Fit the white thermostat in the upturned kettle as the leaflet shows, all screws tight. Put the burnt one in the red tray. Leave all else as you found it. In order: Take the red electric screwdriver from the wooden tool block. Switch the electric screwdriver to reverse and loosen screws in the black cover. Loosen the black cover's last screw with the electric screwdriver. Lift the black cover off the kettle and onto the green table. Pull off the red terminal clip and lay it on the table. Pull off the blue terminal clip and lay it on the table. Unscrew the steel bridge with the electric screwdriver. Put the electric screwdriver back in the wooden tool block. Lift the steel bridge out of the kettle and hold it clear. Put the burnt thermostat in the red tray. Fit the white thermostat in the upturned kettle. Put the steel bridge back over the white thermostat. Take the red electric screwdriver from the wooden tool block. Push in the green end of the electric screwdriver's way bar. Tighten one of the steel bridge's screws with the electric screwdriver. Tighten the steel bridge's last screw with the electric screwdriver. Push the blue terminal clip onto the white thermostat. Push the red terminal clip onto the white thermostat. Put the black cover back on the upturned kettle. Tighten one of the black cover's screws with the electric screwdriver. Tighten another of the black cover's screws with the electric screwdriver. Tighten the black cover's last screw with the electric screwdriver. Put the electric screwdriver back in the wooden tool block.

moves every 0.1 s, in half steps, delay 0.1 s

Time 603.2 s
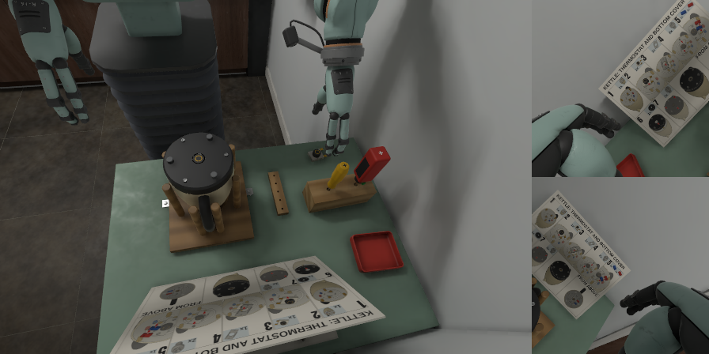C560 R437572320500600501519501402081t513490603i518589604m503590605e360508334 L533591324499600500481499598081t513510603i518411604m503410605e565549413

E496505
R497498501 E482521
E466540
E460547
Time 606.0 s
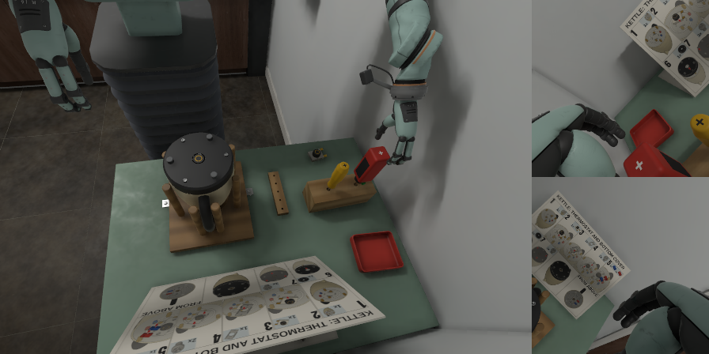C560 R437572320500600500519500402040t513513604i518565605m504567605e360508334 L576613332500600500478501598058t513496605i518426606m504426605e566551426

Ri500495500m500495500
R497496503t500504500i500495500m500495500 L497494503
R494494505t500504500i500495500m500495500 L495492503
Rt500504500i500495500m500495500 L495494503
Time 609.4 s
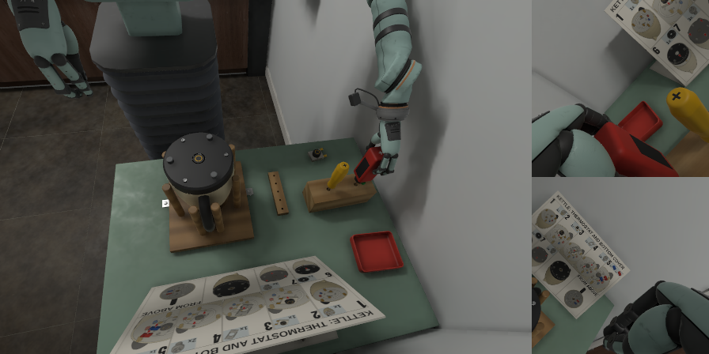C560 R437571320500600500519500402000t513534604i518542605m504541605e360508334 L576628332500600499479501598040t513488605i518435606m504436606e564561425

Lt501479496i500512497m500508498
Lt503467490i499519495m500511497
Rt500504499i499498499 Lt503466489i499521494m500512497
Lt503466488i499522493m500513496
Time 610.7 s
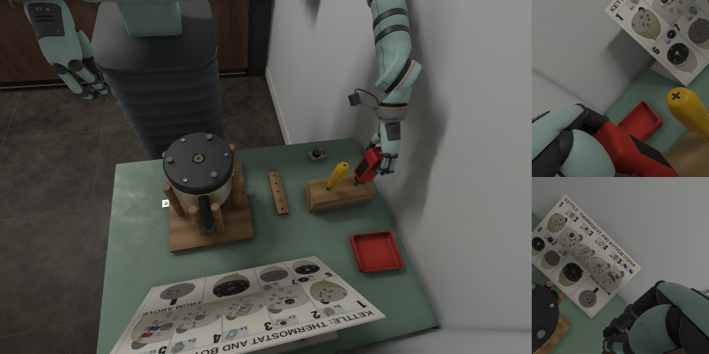C560 R441575325508599510519508402000t512533605i518540605m504541605e361510333 L576628332500600499479501598036t513485604i517437605m503437605e564561425

R564534573553512462500e520544483
R574528587565518457500e522550482
R579516599578524455500e524558482
R583498606591532454500e522562484
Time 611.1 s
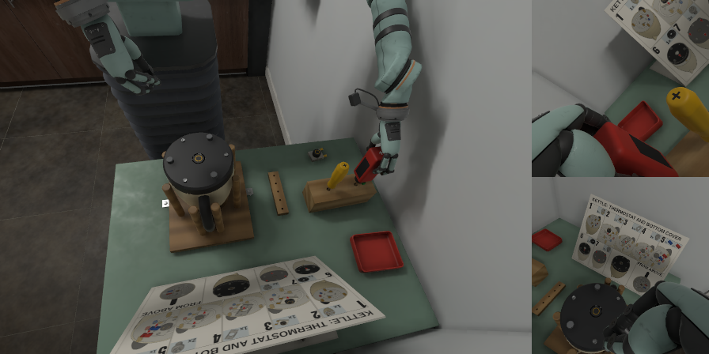C560 R457582341537582544516541410000t512533605i518540605m504541605e366519329 L576628332500600499479501598036t513485604i517437605m503437605e564561425

R585478607606540454500e523568486
R583458598619544458500e524580489
R579438578630546464500e525584493
R572426553643548470500e526590497
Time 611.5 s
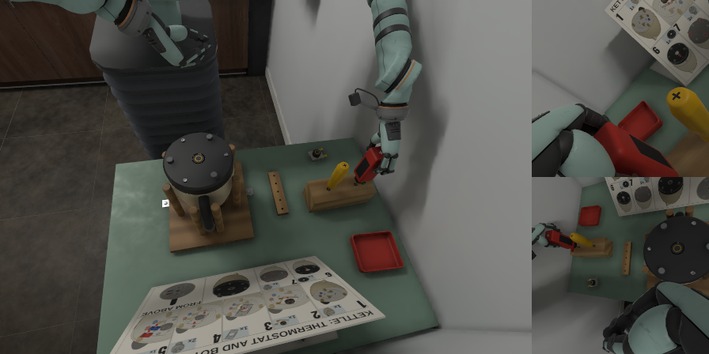C560 R478576365572517568517590460000t512533605i518540605m504541605e372533326 L576628332500600499479501598036t513485604i517437605m503437605e564561425

R563418521652548475500e525596506
R552424488657544476500i500501500e526600512
R541436462661542477500e528600519
R529460440661538477500i500501500e528600525
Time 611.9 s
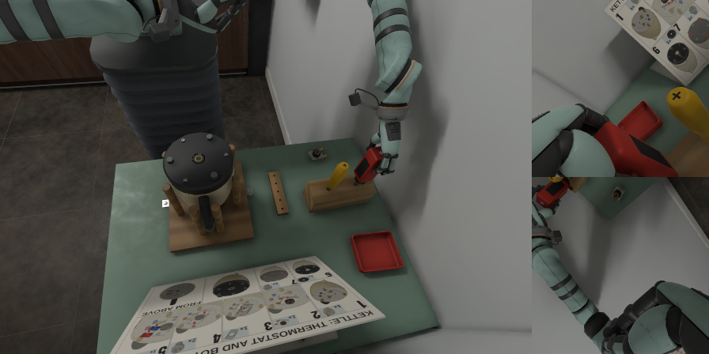C560 R493557368585449512537575555000t512533605i518540605m504541605e379551327 L576628332500600499479501598036t513485604i517437605m503437605e564561425

R515486423656534476500t501504499i500500499e526594531
R504510418650534472500e526588537 Lt502467488
R493532420641534467500e527582542
R483552430629536466500i500501500e527574543
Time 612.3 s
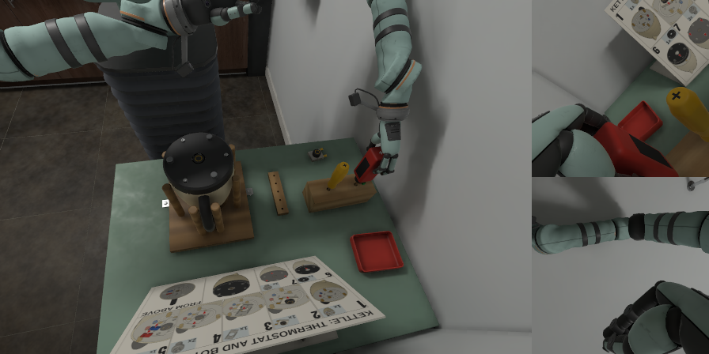C560 R498554349569471434562476575000t512533605i518540605m504541605e384571333 L576628332500600499478501598036t513485604i517437605m503437605e564561425

R476566443617536466500e524568545
R471570456602538468500t501504498e524560545
R469570470588538470500e524552545
R470564483575536472500e521544542
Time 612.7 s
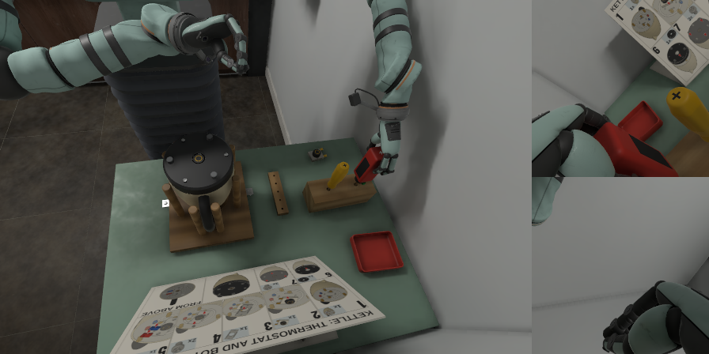C560 R493570335548528417559419507000t512533605i518540605m504541605e389585342 L576628332500600499478501598036t513485604i517437605m503437605e564561425

R471556491561534479500e520538537
R473548498549530483500e517530532
R477538501538524486500e515524527
R482526503526520491500e513516521
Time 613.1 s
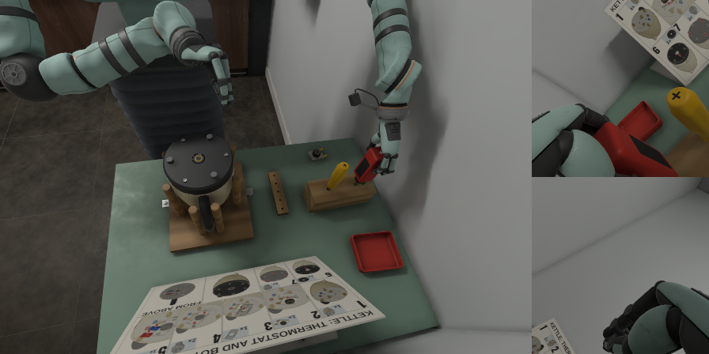C560 R487585332537559428539420454000t512533604i518540605m504541605e392593350 L576628332500600499478501598036t513485604i517437605m503437605e564561425

R486516504516514494500e511510514
R493506504t500504499
hold
hold
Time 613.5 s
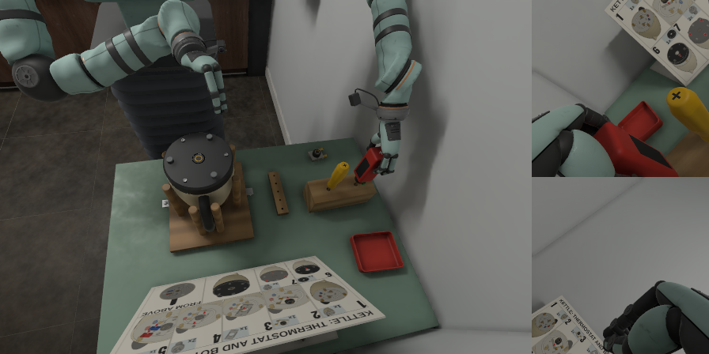C560 R484590333533567433530426440000t512533604i518540605m504541605e394596353 L576628332500600499479501598036t513485604i517437605m503437605e564561425

R499496496 L497484503
R503496489 L497470503
R504496487 L498448501
R503496489 L498426501
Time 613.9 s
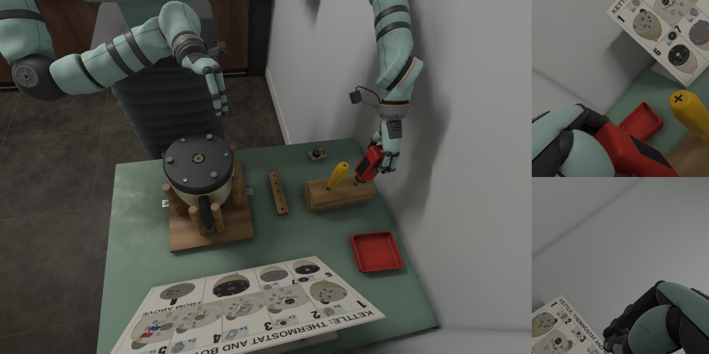C560 R485590331533567433530426440000t511533604i518540605m504541605e394595352 L576625332500600499479501598036t513485604i517437605m503437605e565559425

R502496488501500498500 L496416499
R501496490 L496416493500498500500
R500496494 L498420472500496500500t502467489
L494426452500496500500
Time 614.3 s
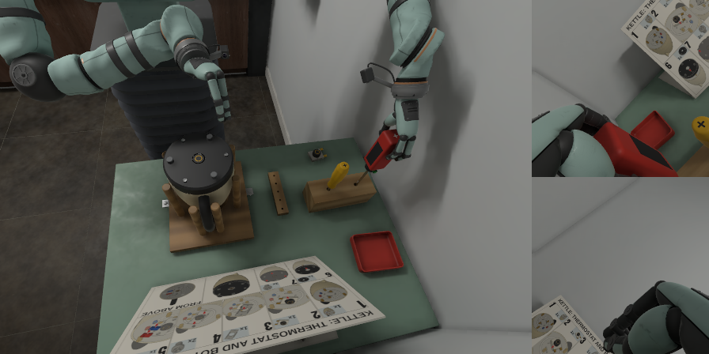C560 R487590328533567433529426440000t511533604i518540605m504541605e394594351 L576609331500600499478501597036t513485604i517437605m503437605e566549426

L470432441500494500500
L445436440500494500500
L431440446500494500500
L424444454498494499500
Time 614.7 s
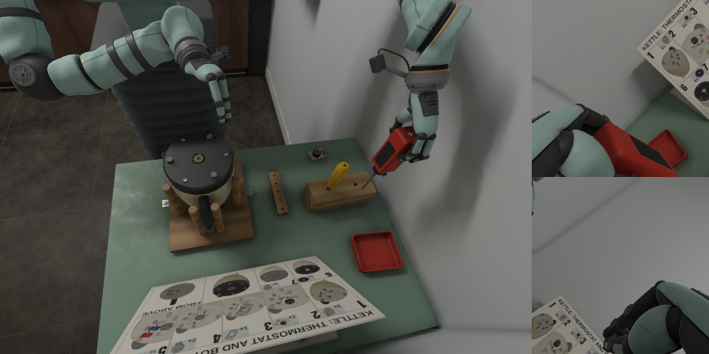C560 R487590328533567434530426440000t511533604i518540605m504541605e394594351 L570595319500600500474500597036t512485604i517437605m503437605e565549416

L419452471499494498500
Ri501501500 L414458489500494500500
L407462503500494500500
L402468514500494500500
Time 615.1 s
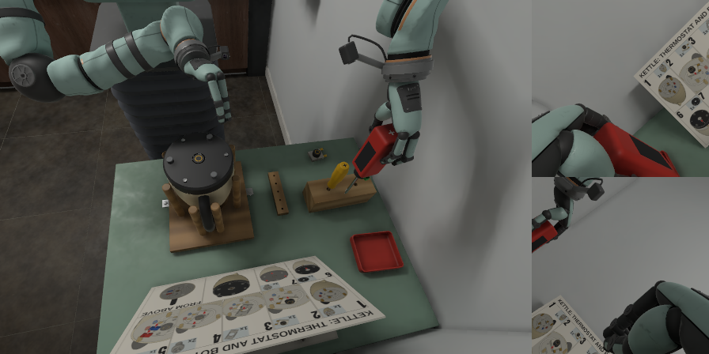C560 R487590328533567434529426440000t511533604i518540605m504541605e394594351 L553585312500600499469501595036t512485604i517437605m503437605e563548406

L401468516500494500500
L401468518500494500500
L400470520499494502500
L399470518501494502500
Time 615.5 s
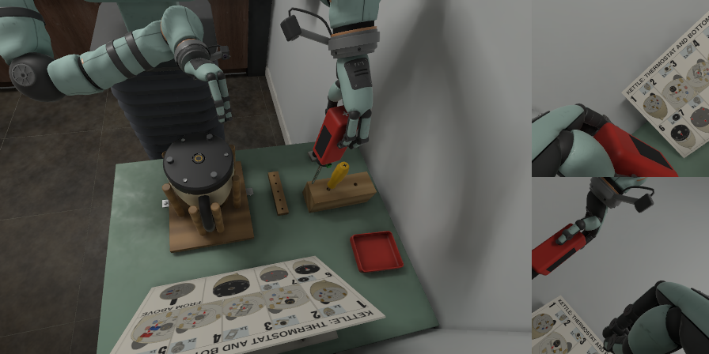C560 R487590328533567433529426440000t512533604i519540605m504541605e394594351 L531579315501600499464501593036t512485604i517437605m503437605e562546400

L397468517502494501500
Ri500501500 L395468516502494501500
L400474506502494501500
L411478492502494501500
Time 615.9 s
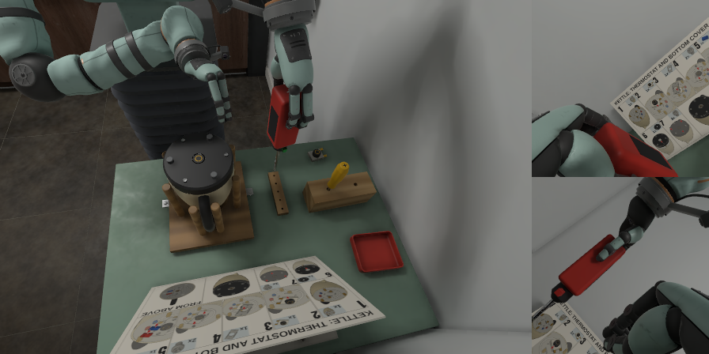C560 R487590328533567433529426440000t512533604i519540605m504541605e395594351 L509573318501600499459501591036t512485604i517437605m503437605e556542387

L427484484500496500500
L448490484500496500500e463496456
L473492492
hold
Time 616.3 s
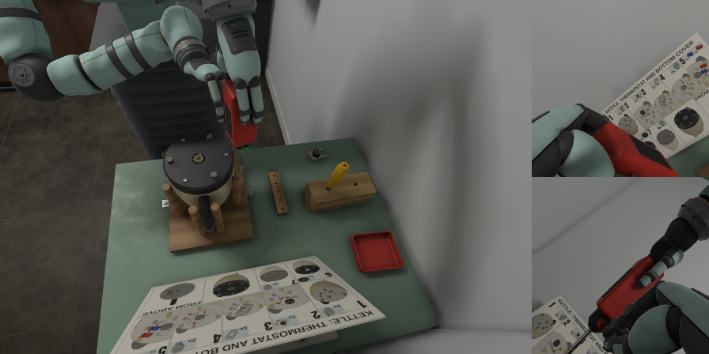C560 R487590328533567434529426440000t512533604i518540605m504541605e395594351 L493571315501600500456501590036t512485604i517437605m503437605e546538374

hold
hold
R504498493 L495494503
R510498482500502500500
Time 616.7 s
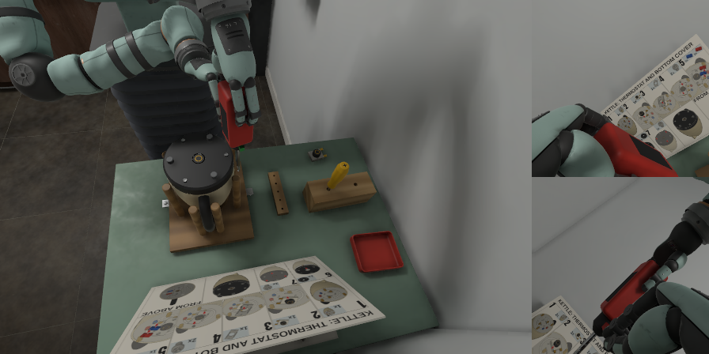C560 R487590328533567434530426440000t512533604i518540605m504541605e395594351 L493571315500600500456500590036t512485604i517437605m503437605e546538373

R508498481
R507498483
R507496485e504484487
R506496487
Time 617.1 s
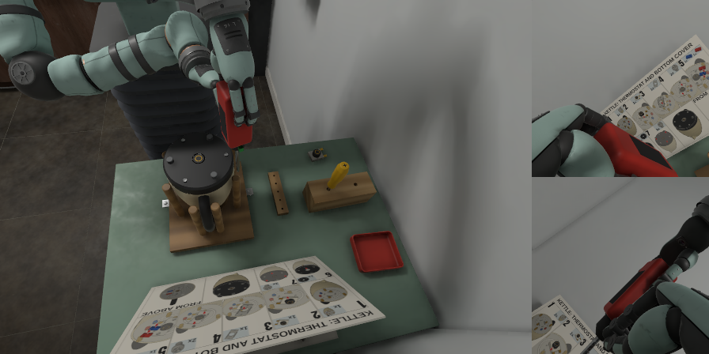C560 R489590324532567433529426440000t512533604i518540605m504540604e396592350 L492571314501600500456501590036t512485604i517437605m503437605e546538373

L496496505
R496498501
R490498514
R486498525i500501500
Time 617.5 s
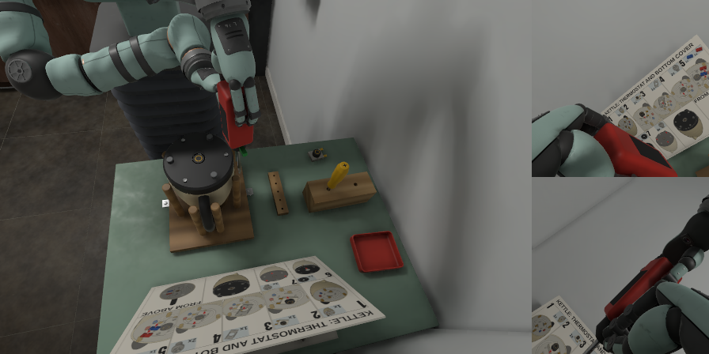C560 R490590322532567433529426440000t512533604i518540605m504539604e397590349 L492571315501600499456501590036t512485604i517437605m503437605e546538373

R484498531
R483496530
R488496519
hold
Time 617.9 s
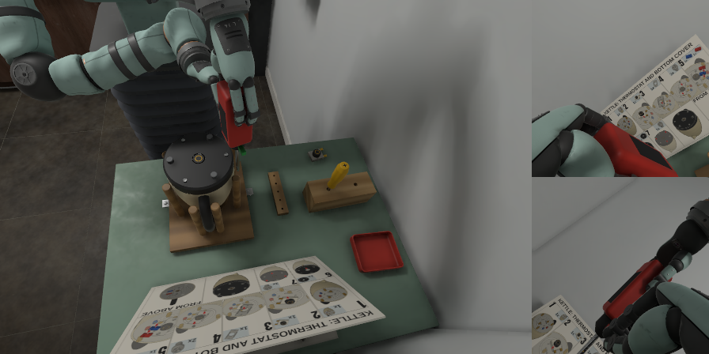C560 R487590328533567433529426440000t512533604i518540605m504540605e395594351 L492571315501600500456501590036t512485604i517437605m503437605e546538373

hold
hold
R487498500499496502500
R473500498503492505500t500498500i501507502m500506501
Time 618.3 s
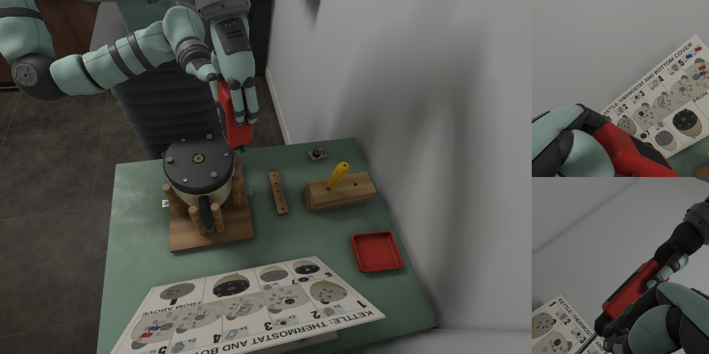C560 R487590328532567433529426440000t512533604i518540605m504541605e395594352 L492571315500600500456500590036t512485604i517437605m503437605e546538373

R454502493507484506500t500486500i502518502m500516501e441484466
R437504487508478509500t500479500i501525501m500519500e413472455 L495494503500502500500
R425506486509474511500i500521500m500519500e398464457 L485494508500514500500t504467489i500522494m501514496
R423506485511472512500t501489500i499513499e389450458 L474496517500528500500
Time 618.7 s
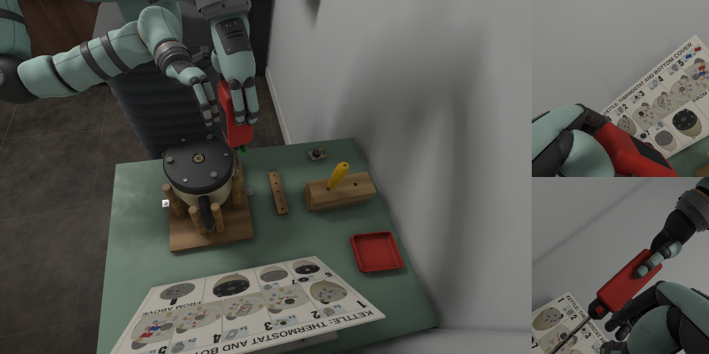C560 R478591327536571440540430441018t512523604i520553607m504553606e382591345 L492571315500600500456500590036t512485604i517437605m503437605e546538373

R421508485513472512500t501496500m500507500e388438464 L471498520500534500500
R421506485513472512500i499502499e387426474 L473496521500534500500
R422508487513472512500e390416484 L473496521500534500500
R423508485513472512500t500501500i499500500e395408494 L473496521500534500500
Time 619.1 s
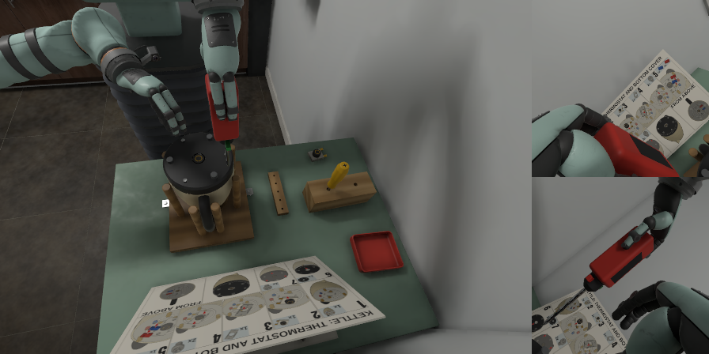C560 R461594323541579455558439446041t512512604i519566606m504565605e357579338 L487571318500600500479500598036t513486604i517437605m504437605e547543374

R421508485512472514500 L473496521500534500500
R423506485511472514500 L473496521502534501500
R427506486511472512500 L473496521502534501500
R435506487512474510500 L473496521500534500500
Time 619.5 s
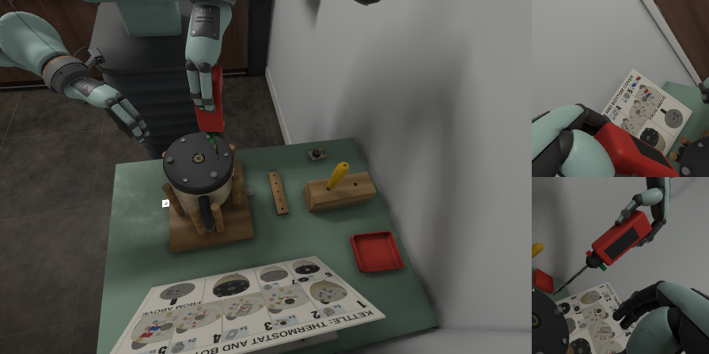C560 R444597320540587471574450455041t512513604i518566606m504566605e336559339 L481571323500600500506500600036t513486604i517437605m504437605e548547375

R451502489508482507500 L473498521500534500500
R471500493507490506500 L475498520500534500500
R486498498503494503500 L475498520502534501500
L475496522501534502500e492526498
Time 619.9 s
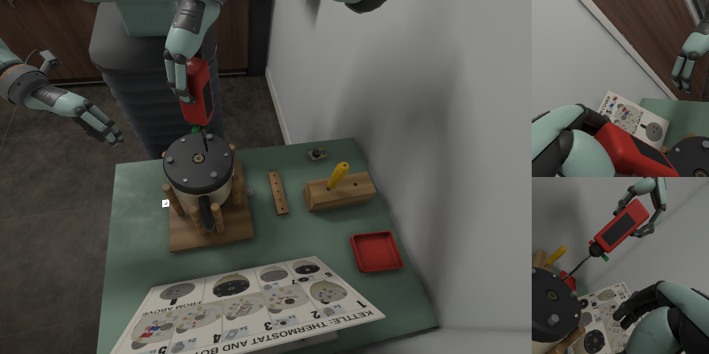C560 R433598318539590482583457463040t512513604i518566606m504566605e327546342 L475571327501600500532500595036t513486604i517437605m504437605e547551376

R499498502 L475496522499534502500
L473498521500534500500
L473498521500532500500
L473496519500532500500
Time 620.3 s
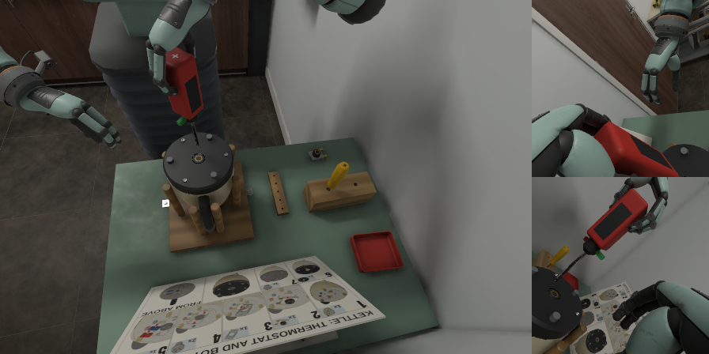C560 R433598318539590483583457464040t512513604i518566606m504566605e327545343 L469572331500600500556500583036t513486604i517437605m504437605e546556375

L473496521502534501500
L475496522502534501500
L475498520500534500500e483522488
L476500518500532500500
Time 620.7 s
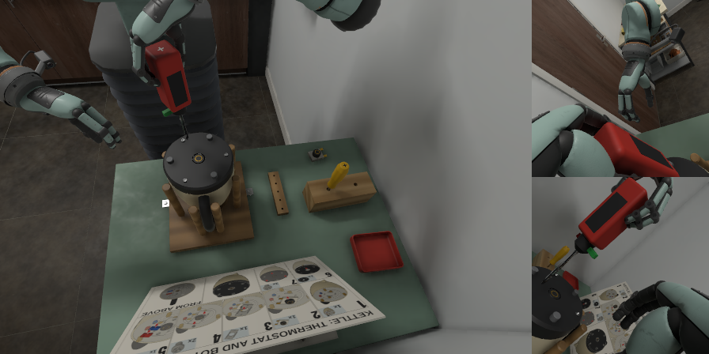C560 R433598318539591483583457464040t512513604i518566606m504566605e327545343 L463572335500600501575499566036t513486604i517437605m504437605e543558373

L483508514500522500500
L491514508500510500500
L496508505
L501498504
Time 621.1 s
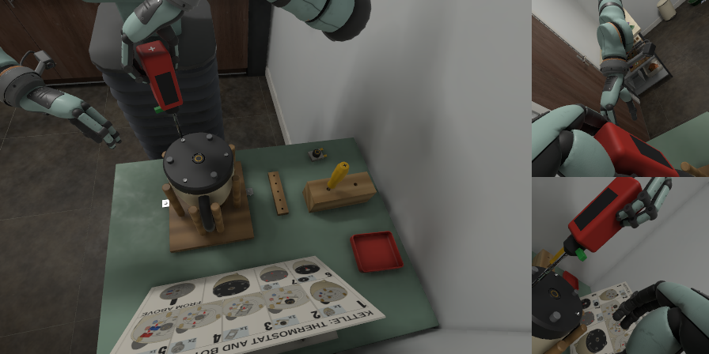C560 R433598318539591483583457464040t512513604i518566606m504566605e327545343 L459575337501600500585499552036t513486604i517437605m504437605e540563372

hold
hold
hold
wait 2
R503496503 L501496502
